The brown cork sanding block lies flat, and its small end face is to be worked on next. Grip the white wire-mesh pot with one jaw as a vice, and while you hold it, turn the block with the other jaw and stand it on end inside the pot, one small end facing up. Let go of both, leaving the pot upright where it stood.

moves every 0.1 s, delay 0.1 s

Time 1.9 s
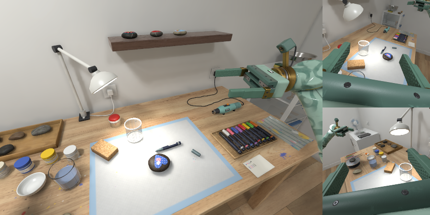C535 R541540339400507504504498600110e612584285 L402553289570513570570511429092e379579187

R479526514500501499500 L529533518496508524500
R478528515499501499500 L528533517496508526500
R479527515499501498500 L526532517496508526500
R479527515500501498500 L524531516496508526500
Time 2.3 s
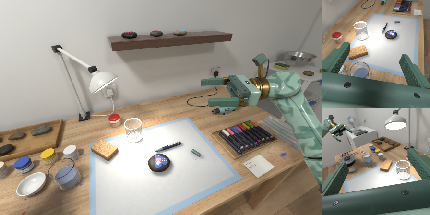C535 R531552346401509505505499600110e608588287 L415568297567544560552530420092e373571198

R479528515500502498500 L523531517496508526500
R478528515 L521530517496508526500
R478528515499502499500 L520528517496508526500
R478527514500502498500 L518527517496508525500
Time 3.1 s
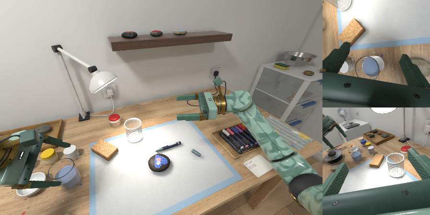C535 R512575358401513508508499600110e595595293 L430592312528587540504541409092e377566232

R477526514500502498500 L515522519496508525500
R477527514500501498500 L514521520496508525500
R476526513500501498500 L513520521496508525500
R476526513 L514519522496508526500e532474545
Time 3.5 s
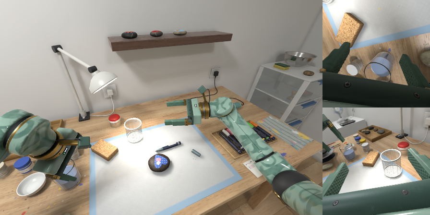C535 R504585364402515509509499600110e589597295 L435600320503594533483533407092e384561247

R475525513500502499500 L514519523496508526500e538468545
R475525513 L514518525497508525500e545468543
R475525512499501499500 L514518527496509525500e553473540
R475524512 L515518529496509525500e563479537
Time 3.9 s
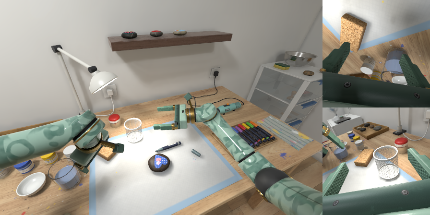C535 R492597370402516510511500599110e576599299 L442609332468590529460515409092e406547269

R476522511500501499500 L516517529497507522500e565487530
R478518509 L517517528498505516500e561496521
R482515506 L515516523499503509500e548505513
R486509504 L513514517500502503500
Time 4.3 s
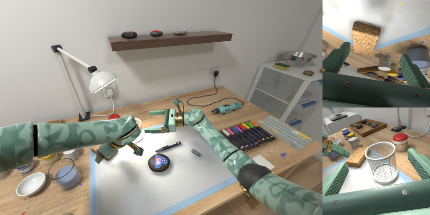C535 R483605374402517511511500599110e566598302 L447616343448581528452500412092e430544279

R492506501500500499500 L509509509
L505505503
R500500500 L502502500
hold
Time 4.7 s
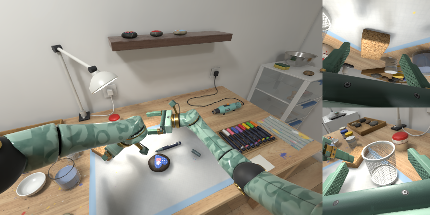C535 R481607375402517511511500599110e565598303 L450619346448581529451500413092e434547280

hold
R497501500 L500502500
R492504501 L498505502
R486508502 L496509503500499500500
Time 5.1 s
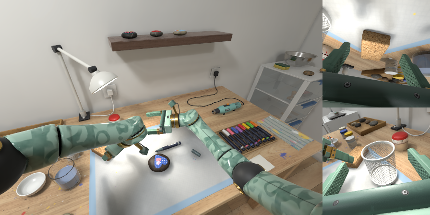C535 R480607375402518511511500599110e564598303 L449620346449581529451500413092e434547280

R482511503 L495513504
R479513503 L495516503500499500500
R478514503 L495516503
R479512502 L496515503
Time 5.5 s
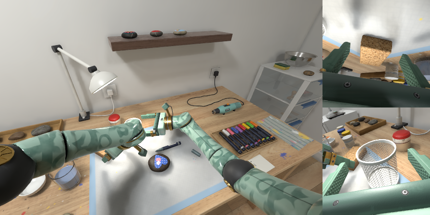C535 R472612376402517511511500599110e557597304 L447625348448581528452500412092e436551279

R482511502 L496512503
R487508501 L497509502
R490506501 L498507501
R494503500 L499504500
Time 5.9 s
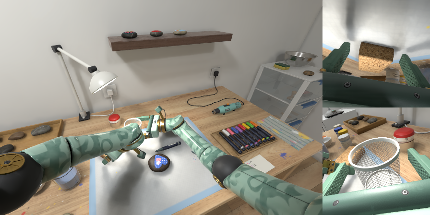C535 R465617377402517511511500599110e548594306 L446631349448581528452500412092e438556279

R498501500
hold
hold
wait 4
R500499500500500500463 L500499499500500500460
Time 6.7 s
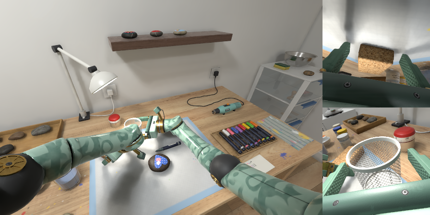C535 R464617377402517511511500599110e548594306 L445631349448581528452500412092e438557279

L500499499500500500460
L500499499500500500463
R500499499
L501498500
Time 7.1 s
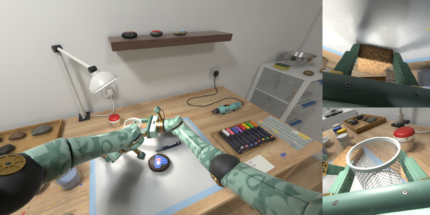C535 R464617378402517511511500599077e547593307 L445631349448581528452500412061e437557279

R500499499500500500493 L503492499501499499500
R500499499500500500504 L506485498502497498500
L509480499504493495500
L512477501507489491500
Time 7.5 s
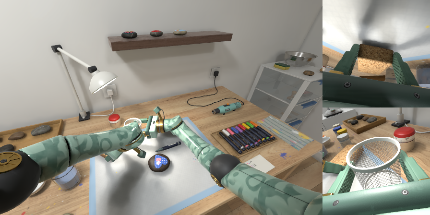C535 R464617377402518511511500599077e548594306 L447628349449581528454502411061e437554279

R501499500 L512475502510485488500
L512474503512483486500
L512475504513482485500
L511476505513482485500
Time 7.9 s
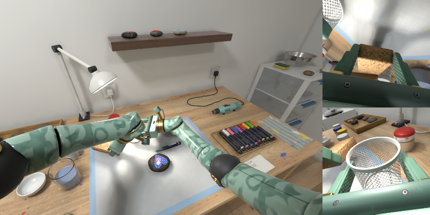C535 R464617377402518511511500599077e548593306 L452617350458585531477523405061e432548279

L510477505512482485500
L508478506513482485500e489490498
L508478506513482485500e489492498
L507479505513482485500
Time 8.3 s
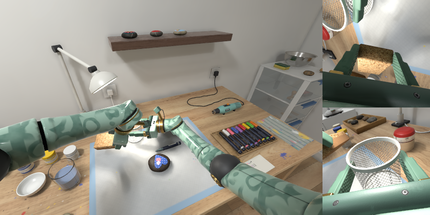C535 R464617377402518511511500599077e548593306 L456609352467587536505540408061e428545279

L506479505512482485500
L504480505512482485500e489491497
L504480505513482485500
L504481504513482486500e490492497
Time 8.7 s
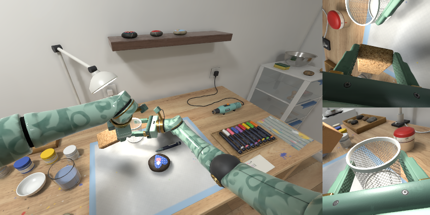C535 R464617377402518511511500599077e548593306 L458599355476586545542551425061e422542277

L504482504512482485500e491492497
L502482504512482485500e492490497
L502481504513481485500e493490497
L502482504513482485500e493491497
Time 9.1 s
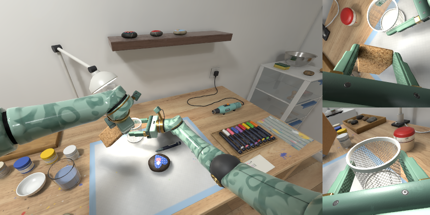C535 R464617378402518511511500599077e548593306 L460592357481582555570550449061e419538276

L501484504513482485500e493492497
L501484503513482485500e496491498
L501485503513482485500e497490498
L501485503512481485500e501487499
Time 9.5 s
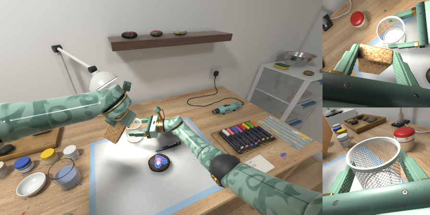C535 R464617377402518511511500599077e548593306 L460586358483575564587541475061e417536275

L501487504512481485500e504486500
L503487505513482485500e507486501
L503489506513482485500e510487502
L504489509512482486500e515487503
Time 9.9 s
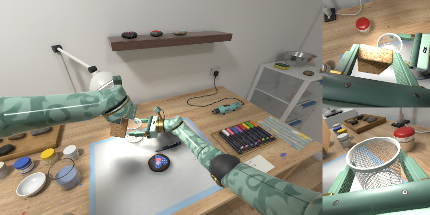C535 R464617377402518511511500599077e548593307 L461580361480566573598520509061e419529275

L507490515510484488500e521492505
L510492522508488490500e526497507
L511496528505493494500e532500508
L511499530e533506508
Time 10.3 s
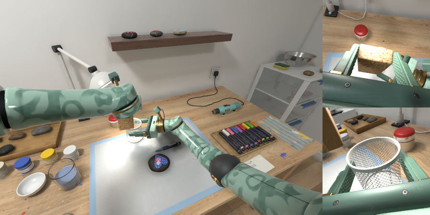C535 R464617377402518511511500599077e548594306 L464577368475560576595501531061e430527277

L509500526501500500500
L506502518
L502501509
hold
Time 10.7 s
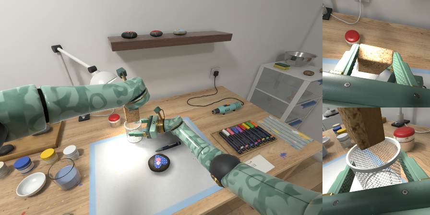C535 R464617377402518511511500599077e548593306 L467577377474559576595500532061e437531279

L500499499
hold
hold
L500500499
L498502499
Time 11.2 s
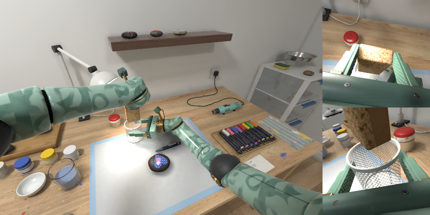C535 R464617377402518511511500599077e548593306 L467577378474559577595500531061e438531279

L497505499
L498511499
L499517499
L500519499
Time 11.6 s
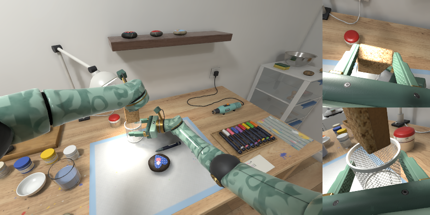C535 R464617377402518511511500599077e548593307 L466581378475559577595500531061e437534280

L500519499
L501521499
L501526499
L501529499
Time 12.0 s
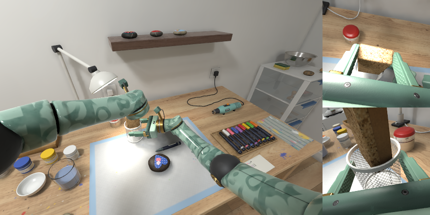C535 R464617377402518511511500599077e548593307 L466589378474559577595500532061e438538280

L500529499
L501526498
L501521498
L501515499
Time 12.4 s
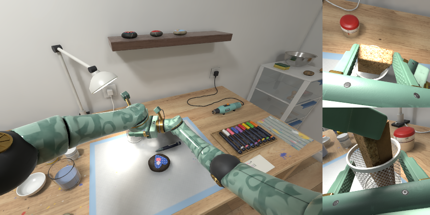C535 R464617377402517511511500599077e548594306 L466602378474559577595501532061e440547280

L501510499
L501506499
L501504499
hold
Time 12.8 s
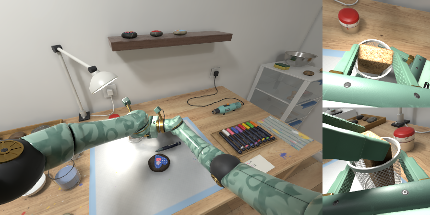C535 R465617377402517511511500599077e548593306 L466606378474559577595501532061e441549280

hold
L500500499500500500523
L500499499
hold
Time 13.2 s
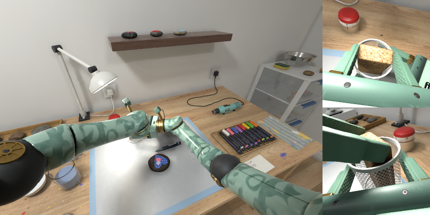C535 R465617377402517511511500599077e548594306 L466606378474559577595500532063e441550280

L500498500
hold
hold
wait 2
R500499499500500500533 L501493496
